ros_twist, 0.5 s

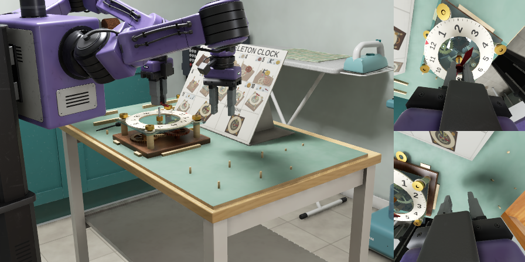R 438 -280 131, 0 0 -100, 32 -95 0, 40. L 380 -77 140, 0 0 -100, -99 -12 0, 18. Base. Camera -593 -1187 501, 68 67 -30, 69 -72 -2

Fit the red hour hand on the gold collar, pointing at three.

right_twist: {linear: {x: 0.000, y: 0.000, z: 0.000}, angular: {x: 0.00, y: 0.00, z: 0.00}}
right_gripper: {position: 0.040}
left_twist: {linear: {x: 0.000, y: 0.000, z: -0.024}, angular: {x: 0.00, y: 0.00, z: 0.00}}
left_gripper: {position: 0.000}
cmd_vel: {linear: {x: 0.000, y: 0.000}, angular: {z: 0.000}}
